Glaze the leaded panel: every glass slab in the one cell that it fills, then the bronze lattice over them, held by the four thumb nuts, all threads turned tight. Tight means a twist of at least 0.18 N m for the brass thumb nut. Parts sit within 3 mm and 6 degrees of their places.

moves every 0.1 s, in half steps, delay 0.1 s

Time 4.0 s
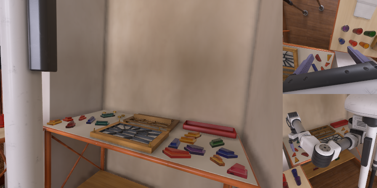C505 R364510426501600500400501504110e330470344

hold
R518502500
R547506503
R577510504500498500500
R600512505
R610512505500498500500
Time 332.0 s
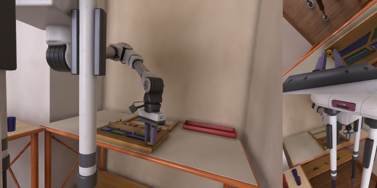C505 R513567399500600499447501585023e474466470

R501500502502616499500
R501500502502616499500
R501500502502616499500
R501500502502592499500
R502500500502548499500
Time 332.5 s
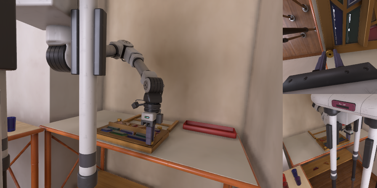C505 R513567399500600499547501588023e475463468

hold
R502500500
hold
R502500500500500500511
hold
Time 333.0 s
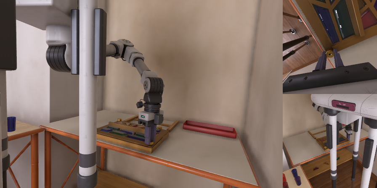C505 R513567399500600500565500576023e475462468

hold
hold
R500500500500474498500
R500500500500430500500
R498500500500396500500
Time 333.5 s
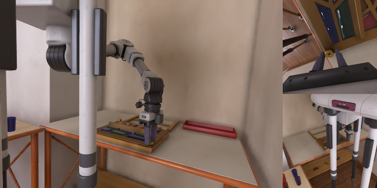C505 R513567399500600500554500584034e475462468

R500500500500384500500
R500500500500384500500
R500500500498384500500
R500500500498384500500e495508505
R500500500500384500500
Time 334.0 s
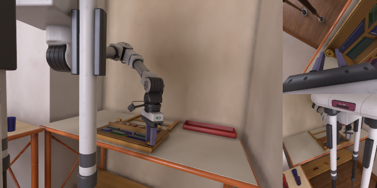C505 R513567399500600500455501589034e474466470

R500500500500384500500
R500500500500384500500
R500500500500384500500
R500500500500384500500
R500500500500384498500
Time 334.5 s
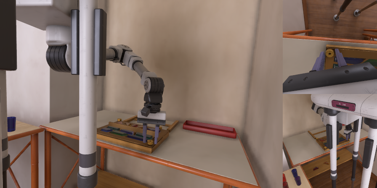C505 R513567399500600500400500505034e473469471

R500500500499384498500
R500500500498384500500
R500500500498384500500
R500502500500384500500
R498502500500384500500
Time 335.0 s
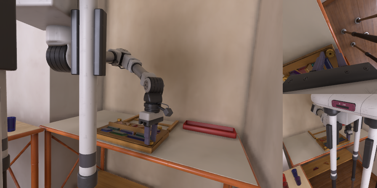C505 R513567399500600500447500415034e472474473

R500500500500384500500
R500500500500384500500
R500500500500384500500
R500500500500384500500
R500500500500384498500
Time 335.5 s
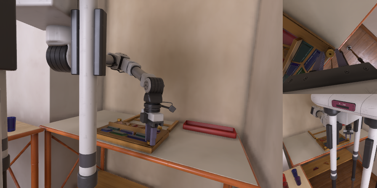C505 R513567399500600500548500412034e470479474

R500500500500384498500
R500500500498384500500
R500500500498382500500e493518504
R500500500500408500466
R500500500500454500500
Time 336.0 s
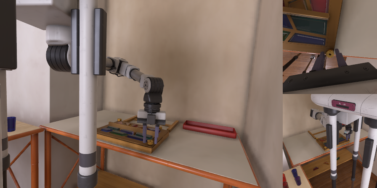C505 R513567399500600500600500497034e468486475

hold
hold
hold
hold
R500500500500526500500
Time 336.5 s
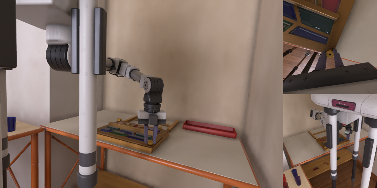C505 R513567399500600500600500508023e468486475

R500500500502570500500
R500500500502604500500
R500500500500614500500
R500500500500616500500
R498500500502616500500
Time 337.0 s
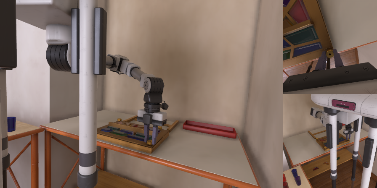C505 R513567399500600499579499439023e469482475

R498500500502616500500
R498500501502616500500
R498500501502616500500
R498500501502616500500
R498500501502616500500
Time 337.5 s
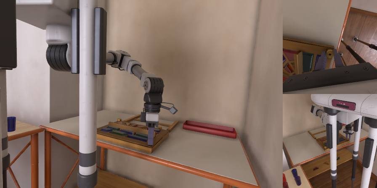C505 R514567399501600499485499401023e471476473

R497500503502616500500
R497500503504618501500
R499500504504618501500
R499500504502616500500
R499500504502616500500
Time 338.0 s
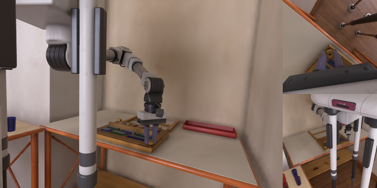C505 R513567398500600499406500465023e473471472

R499500504502616499500
R499500504502616499500
R501500504502616499500
R501500504502616499500
R501500504502616499500
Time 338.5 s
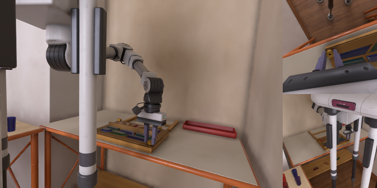C505 R513567398500600499423501564023e474467470

R501500504502616499500
R501500502502616499500
R501500502502616499500
R501500502502616499500
R501500502502616499500
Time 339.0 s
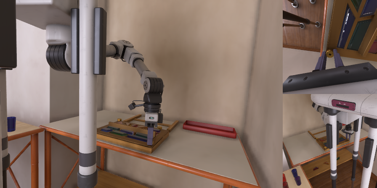C505 R513567399500600499518501598023e475463469

R501500502502592499500
R502500500502546500500
hold
hold
R502500500500500498511
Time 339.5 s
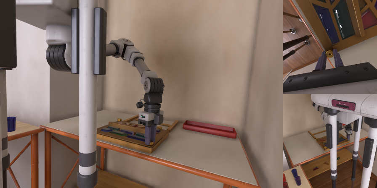C505 R513567399500600499564501576023e475461468

hold
hold
hold
hold
hold
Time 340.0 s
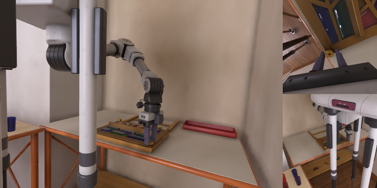C505 R513567399500600499565500576034e475461468

R500500500502492500500
R500500500500454500500
R500500500500410500500
R498502500500388500500
R500500500498384500500
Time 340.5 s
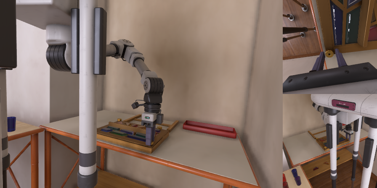C505 R513567399500600500527500596034e475462468

R500500500498384500500
R500500500500384500500
R500500500500384500500
R500500500500384500500e495510505
R500500500498384500500
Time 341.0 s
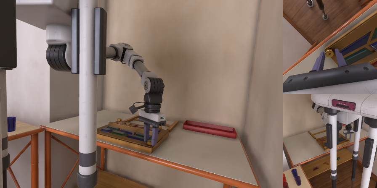C505 R513567399500600500429500571034e474466470

R500500500498384500500
R500500500500384500500
R500502500500384500500
R500500500500384500500
R500500500500384500500
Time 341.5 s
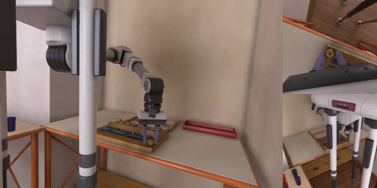C505 R513567399500600500404500473034e473470471

R500500500500384498500
R500500500500384498500
R500500500498384500500
R500500500498384500500
R500500500500384500500
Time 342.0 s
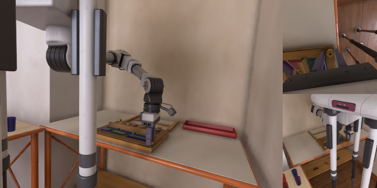C505 R513567399500600499476500403034e471475473

R500500500500384500500
R500500500500382500500
R500500500500382500500
R500500500500384500500
R500500500500384500500
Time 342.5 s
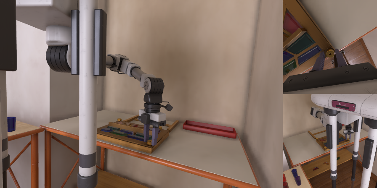C505 R513567399500600500573500432034e470481474

R500500500500384498500
R500500500500392498466
R500500500500432500500
R500502500500474500500
hold
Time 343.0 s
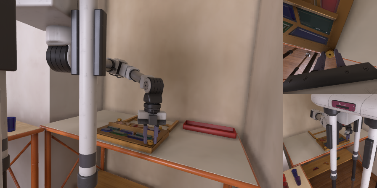C505 R513567399500600500600500508024e468487475

R500500500500500500500
hold
R500500500500508500500
R500500500500548500500
R500500500500590500500
R500502500500612500500
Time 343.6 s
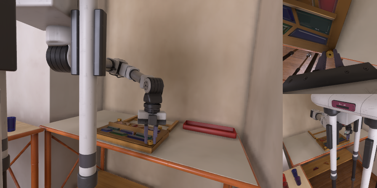C505 R513567399500600500600500495023e468487475

R498502500500616500500
R498502500502616500500
R498502500502616500500
R498502500501616502500
R498502501501616502500
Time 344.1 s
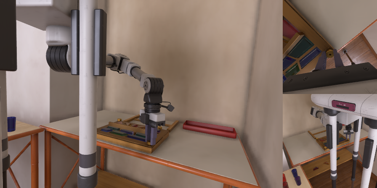C505 R514567399501600500546499411023e470480474

R498502501502616500500
R498502501502616500500
R497502503502616500500
R497502503502616500500e508472492
R497502503504616501500
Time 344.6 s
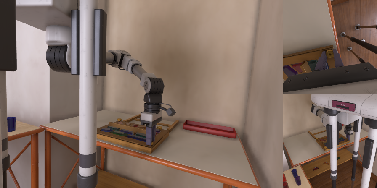C505 R514567398501600499446499416023e471475473

R497502503504616501500
R499502504502616500500
R499502506502616500500
R499502506502616499500
R501502504502616499500
